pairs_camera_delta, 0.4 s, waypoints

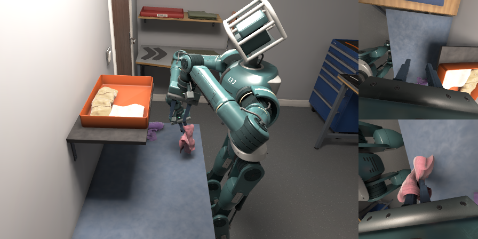R 35 64 1430, 32 82 47, -95 28 15, 9. L -4 -14 964, -23 81 54, -96 -27 0, 41. Base. Camera 1028, 6 -83 -56

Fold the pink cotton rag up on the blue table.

R: position x=-6 y=-1 z=+2 grip=-4 | L: position x=+0 y=+0 z=+0 | base forward=-5 left=+2 turn_left=+0.0
